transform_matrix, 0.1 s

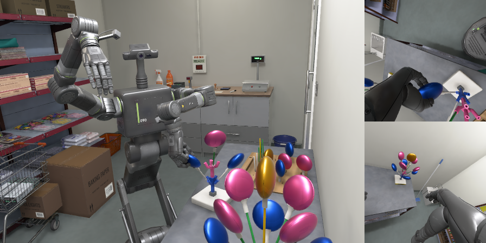R 519 -323 1408, -1 0 -100, 100 0 -1, 96, tips 15 -12 123, 21 106 124, 4 106 125, -13 107 122, -28 104 102. L 514 -20 1073, 7 69 -72, -29 70 65, 30, tips 17 -22 125, 22 -67 126, 5 -67 125, -10 -40 66, -22 -39 60. Base. Camera 1467 -534 1547, -85 44 -28, 47 88 -6
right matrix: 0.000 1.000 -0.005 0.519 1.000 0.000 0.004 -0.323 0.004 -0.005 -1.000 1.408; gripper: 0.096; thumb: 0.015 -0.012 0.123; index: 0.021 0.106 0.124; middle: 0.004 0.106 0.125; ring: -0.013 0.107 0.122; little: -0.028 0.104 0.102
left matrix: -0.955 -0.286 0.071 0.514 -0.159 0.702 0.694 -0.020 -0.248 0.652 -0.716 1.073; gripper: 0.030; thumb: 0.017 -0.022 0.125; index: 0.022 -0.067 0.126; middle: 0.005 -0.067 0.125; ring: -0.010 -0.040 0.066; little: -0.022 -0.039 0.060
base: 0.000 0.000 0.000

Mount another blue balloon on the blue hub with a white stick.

right matrix: 0.000 1.000 -0.006 0.519 1.000 0.000 0.003 -0.323 0.003 -0.006 -1.000 1.408
left matrix: -0.955 -0.287 0.070 0.514 -0.160 0.702 0.694 -0.019 -0.248 0.652 -0.716 1.073; gripper: 0.015; thumb: 0.017 -0.032 0.125; index: 0.022 -0.062 0.124; middle: 0.005 -0.063 0.123; little: -0.021 -0.039 0.060
